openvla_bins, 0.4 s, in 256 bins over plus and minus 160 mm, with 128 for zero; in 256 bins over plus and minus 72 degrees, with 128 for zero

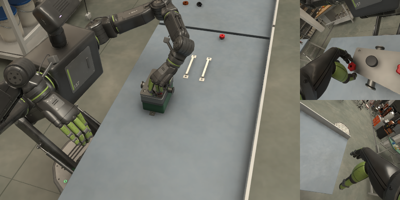R -227 85 967, 6 69 72, 88 31 -37, 96, tips 15 -12 123, 21 106 124, 4 106 125, -13 107 122, -28 104 102. L 43 -41 1370, 7 68 73, 88 -38 27, 41, tips 15 -19 124, 23 -75 125, 6 -74 125, -10 -40 66, -22 -40 58. Base. Camera 1092, -7 -69 -72

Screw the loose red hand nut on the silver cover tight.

128 128 128 128 128 128 255 128 128 128 128 128 128 128 128 128 128 128 128 128 128 128 127 129 129 123 75 72 108 128 128 128 128 128 128 128 128 128 128 128 128 129 129 129 128 128 128
